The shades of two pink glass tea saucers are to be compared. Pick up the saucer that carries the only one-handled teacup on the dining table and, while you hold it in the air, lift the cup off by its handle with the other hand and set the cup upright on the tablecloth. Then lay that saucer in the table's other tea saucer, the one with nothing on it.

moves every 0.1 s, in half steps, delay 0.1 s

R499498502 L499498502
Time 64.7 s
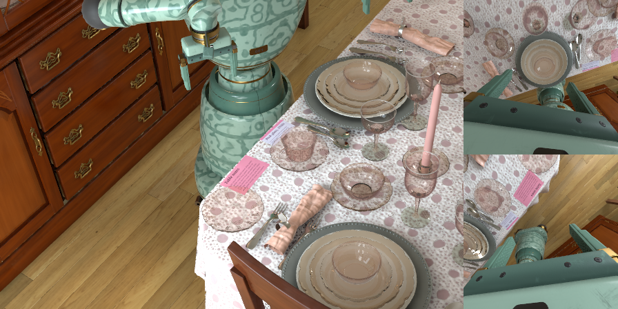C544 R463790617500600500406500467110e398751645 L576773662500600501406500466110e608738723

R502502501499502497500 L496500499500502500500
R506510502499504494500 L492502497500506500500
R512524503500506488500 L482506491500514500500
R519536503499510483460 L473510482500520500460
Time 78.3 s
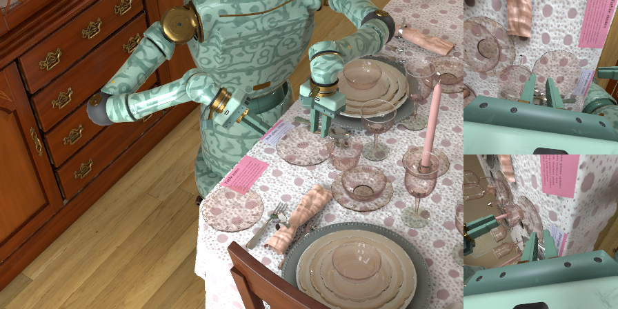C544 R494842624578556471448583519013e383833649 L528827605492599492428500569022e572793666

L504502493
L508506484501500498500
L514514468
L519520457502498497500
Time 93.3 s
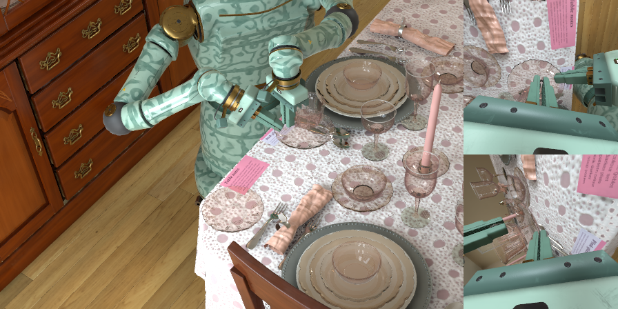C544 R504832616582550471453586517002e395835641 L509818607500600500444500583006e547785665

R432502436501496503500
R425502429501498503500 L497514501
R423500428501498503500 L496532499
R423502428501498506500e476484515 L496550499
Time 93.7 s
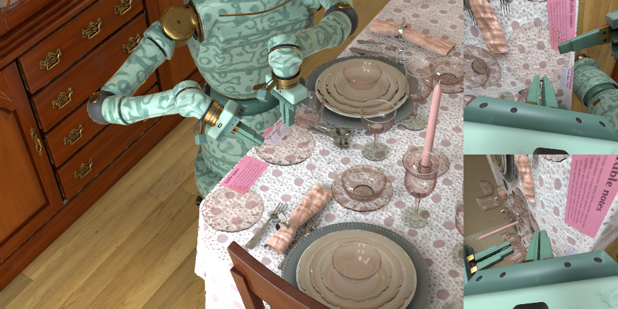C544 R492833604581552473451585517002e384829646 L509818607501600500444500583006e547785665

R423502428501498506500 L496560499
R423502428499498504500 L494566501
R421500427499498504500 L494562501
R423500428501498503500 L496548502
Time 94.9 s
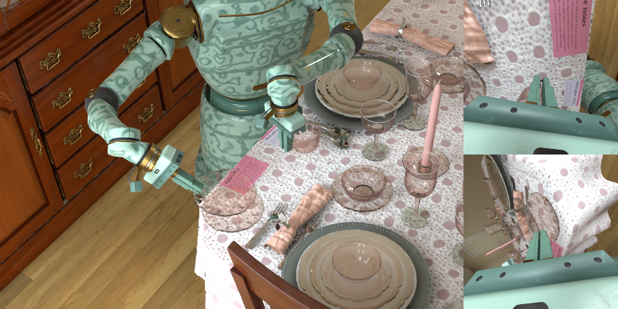C544 R453835568578558479444581516002e384824644 L507840606501600500444500583006e550798663

L501504503
L501514503
L502522501
L502522501
L501516503
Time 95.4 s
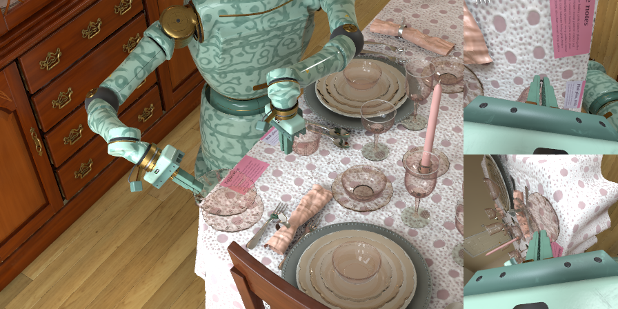C544 R453835568578558478444581516002e384824644 L507843606501600500444500583006e551800662

L501508503
hold
L501500503500500500540
L499498502500500500540
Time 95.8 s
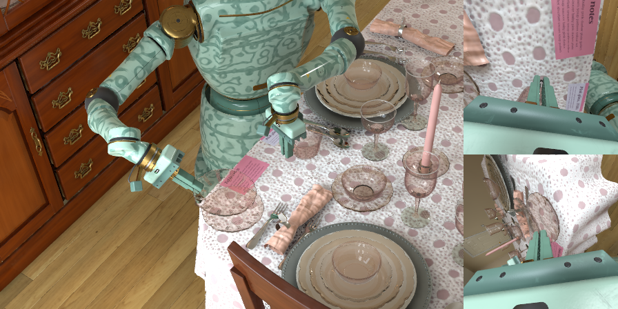C544 R453835568578558478444581516002e384824644 L508846606501600500444500583006e551802662

L499498502500500500524
L499498502
hold
hold
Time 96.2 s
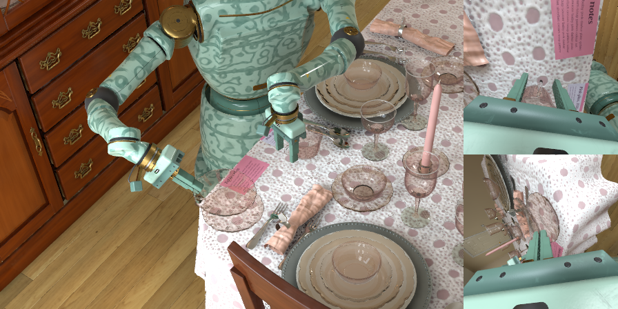C544 R453835568578558478444581516002e384824644 L508846606501600500444500583050e551802662

R500504500 L501486503
R500512500 L501470503
R500524500 L499446502
R500536500 L501426506
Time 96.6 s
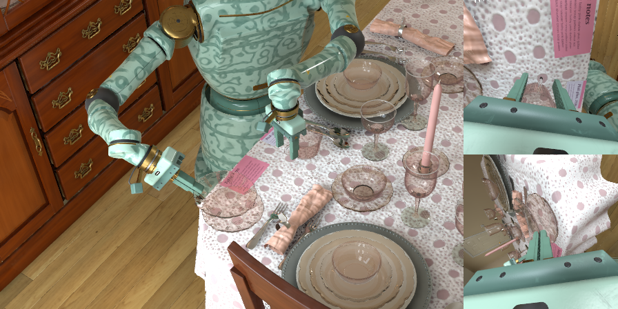C544 R453837568578558478444581516002e384825644 L508843606501600500444500583050e551800662

R500538500 L505416518
R499534502 L511416534
R499522502 L516418551
R499514502 L520426561
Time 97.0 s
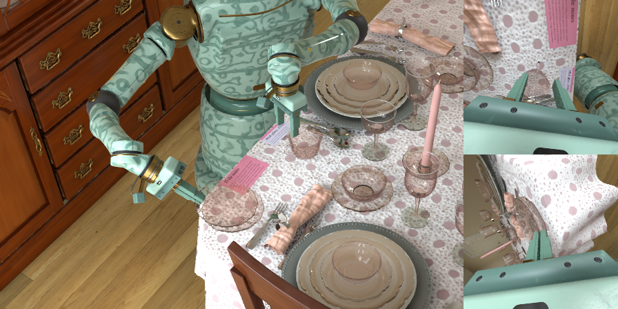C544 R453845568578558478444581516002e384828646 L509825611501600500444501583050e553790664

R501506503 L518446553
L512466537
L505484518
R500498500500500500522
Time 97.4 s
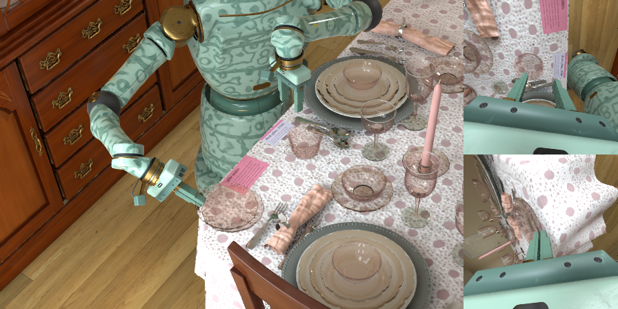C544 R453847568578558478444581516002e384829646 L512815620501600500444501583050e562781667

L499498502
hold
hold
hold
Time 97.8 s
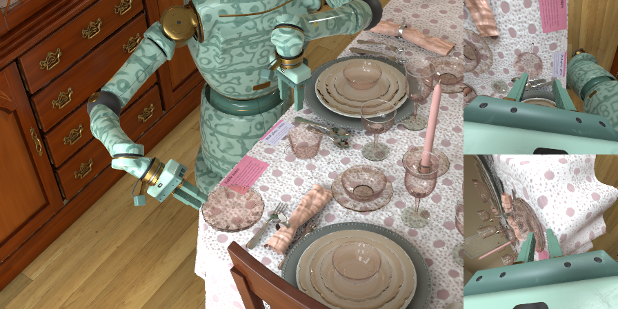C544 R453847568578558478444581516024e385829646 L512814621501600500444500583050e563780667

hold
hold
R493496503
R485494505
R473490509
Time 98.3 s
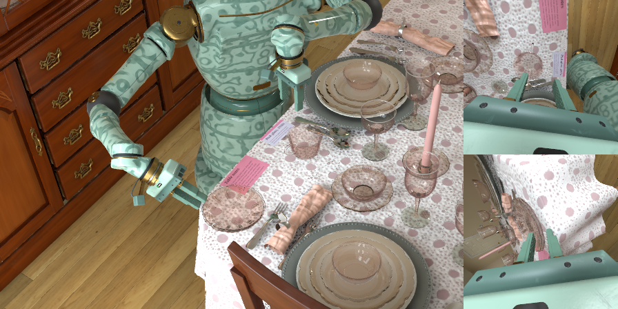C544 R452847568578558478444581516024e384829646 L512814621501600500444500583050e563780667

R463484512 L501498503
R455472514
R451462516
R451454516
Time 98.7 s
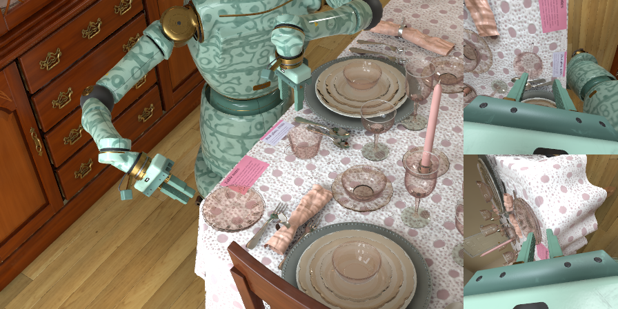C544 R444842570578558478444581516024e380826649 L512814621501600500444500583050e563780667

R452452514500500500526
R465460510
R478474507
R491488503
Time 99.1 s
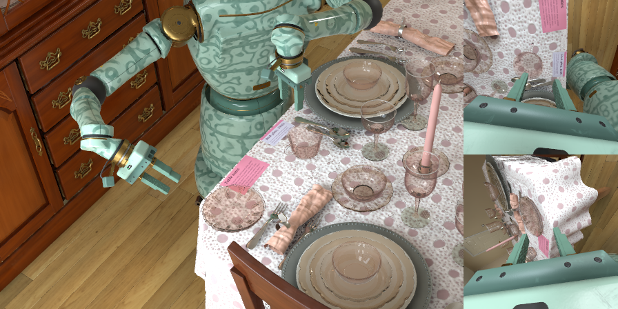C544 R436834572578558478444581516050e375820652 L512814621501600500444500583050e563780667

hold
hold
hold
hold
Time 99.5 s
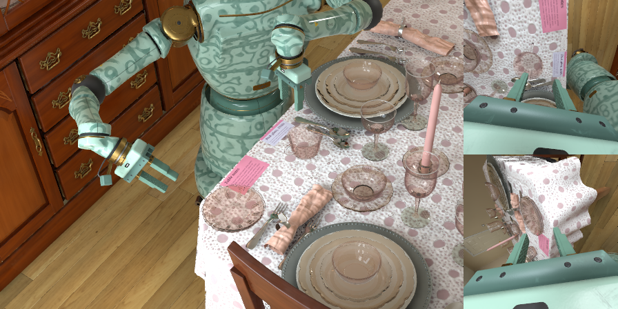C544 R435833573578558478444581516050e375820653 L512814621501600500444500583050e563780667

hold
hold
hold
hold
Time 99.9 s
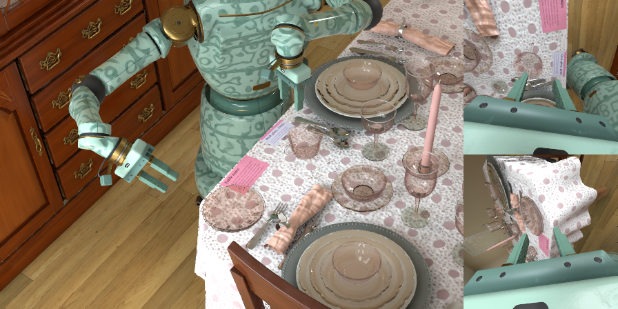C544 R435833573578558478444581516050e375820653 L512814621501600500444500583050e563780667

hold
hold
hold
hold
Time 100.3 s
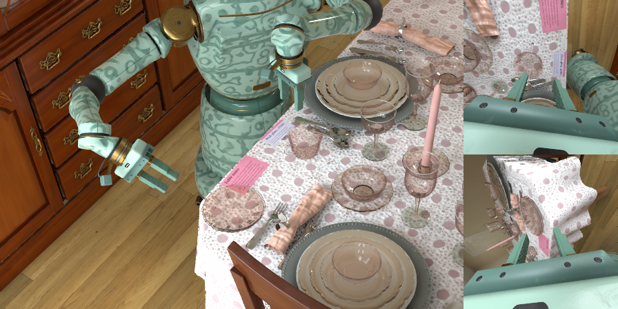C544 R435833573578558478444581516050e375820653 L512814621501600500444500583050e563780667

done
